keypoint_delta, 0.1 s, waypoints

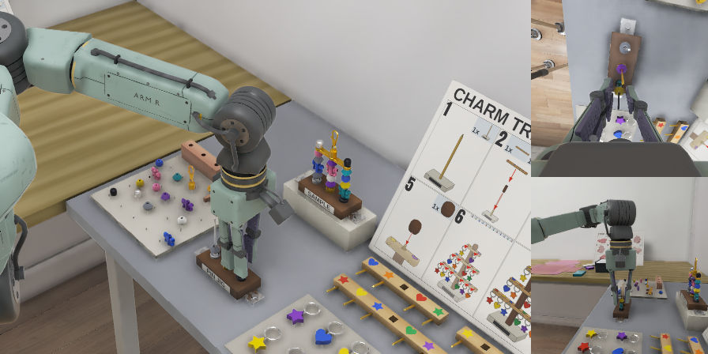R -13 872 945, 0 100 0, 66 0 75, 21. Base. Camera 935, 2 61 79, 100 -2 0

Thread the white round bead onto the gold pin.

R500496500500500500500500500 B500500500
